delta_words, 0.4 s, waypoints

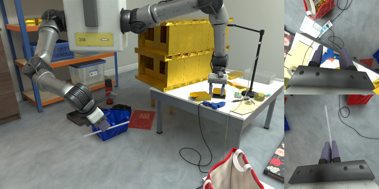R -154 437 738, 42 86 28, 55 0 -83, 5. L 396 428 1064, -10 95 -29, -90 3 43, 47. Base. Camera 936, 0 38 93, 100 1 0

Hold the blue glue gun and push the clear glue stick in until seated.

R right 30 down 1 away 15 ccw 10 close 5 L right 50 down 10 away 51 tipnear 3 cw 32 tipleft 5 B500500500
